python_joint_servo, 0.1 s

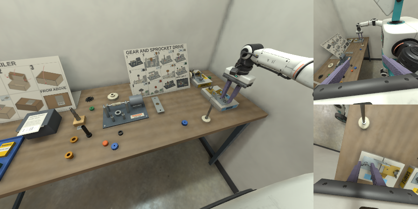R joints 90 61 -95 54 -87 86 -106, 514 -558 928, 0 0 -100, 99 16 0, 36. L joints 97 120 -61 124 -16 87 -54, 223 280 1244, 22 -86 -45, -97 -24 -2, 128. Torso joints 387. Base. Head -17 43. Camera 149 -25 1361, 69 -22 -69, -30 -95 0
right.servo_j([1.566, 1.057, -1.660, 0.938, -1.520, 1.495, -1.853])
right.gripper.move(0.036)
left.servo_j([1.700, 2.088, -1.071, 2.157, -0.286, 1.516, -0.939])
left.gripper.move(0.128)
torso.move(0.387)
base.move(0.000, 0.000, 0.000)
head.move(-0.302, 0.757)

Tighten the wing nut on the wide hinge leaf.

right.servo_j([1.560, 1.056, -1.649, 0.936, -1.526, 1.499, -1.375])
right.gripper.move(0.026)
